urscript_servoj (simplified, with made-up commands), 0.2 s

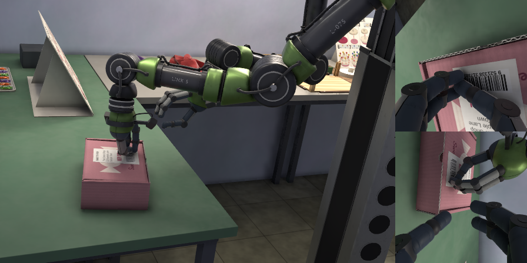R joints -25 -13 118 -2 -84 5, 492 -40 154, 81 30 -50, 46 18 87, 24, tips 0 -21 146, 12 20 147, -12 20 146. L joints -16 29 63 -10 -94 -96, 582 21 86, -23 -45 -86, 29 81 -50, 0, tips 0 0 143, 12 -5 147, -12 -6 147. Torso joints 689. Base. Camera 663 1206 650, -19 -90 -38, -98 16 13
right: servoj([-0.4408, -0.2301, 2.0533, -0.0291, -1.4731, 0.0787])
right: rq_move(207)
right: set_thumb([0.000, -0.021, 0.146])
right: set_index([0.012, 0.020, 0.147])
right: set_middle([-0.012, 0.020, 0.146])
left: servoj([-0.2872, 0.4978, 1.1072, -0.1786, -1.6413, -1.6751])
left: rq_move(255)
left: set_thumb([0.000, 0.000, 0.143])
left: set_index([0.012, -0.005, 0.147])
left: set_middle([-0.012, -0.006, 0.147])
set_torso([0.689])
set_base([0.000, 0.000, 0.0000])

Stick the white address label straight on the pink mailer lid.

right: servoj([-0.4382, -0.2265, 2.0531, -0.0274, -1.4776, 0.0762])
right: set_thumb([0.000, -0.021, 0.145])
left: servoj([-0.2904, 0.5012, 1.0906, -0.1845, -1.6382, -1.6693])
left: set_thumb([0.000, -0.001, 0.143])
left: set_index([0.012, -0.001, 0.145])
left: set_middle([-0.012, 0.003, 0.145])
set_torso([0.688])
